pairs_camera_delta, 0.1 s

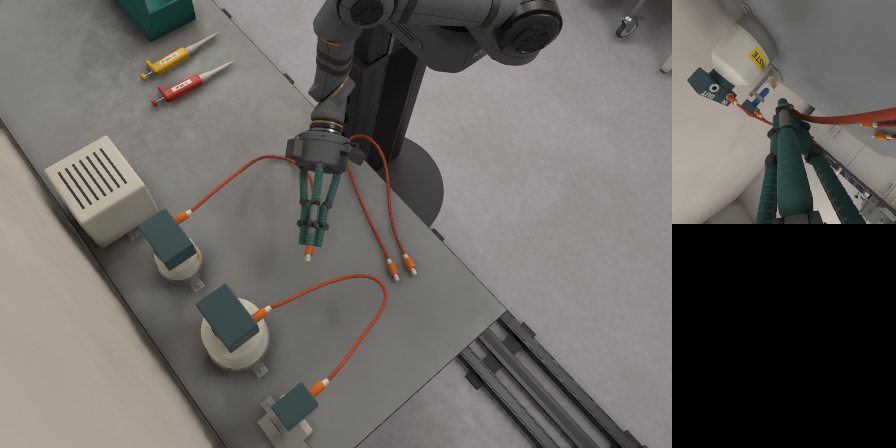R -48 29 1027, -13 99 -6, -1 6 100, 18. Base. Camera 1064, 6 -42 -91

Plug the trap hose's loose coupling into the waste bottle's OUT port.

position x=-7 y=+5 z=-17 rotation rx=-0.5 ry=+3.7 rz=+8.2 grip=-18
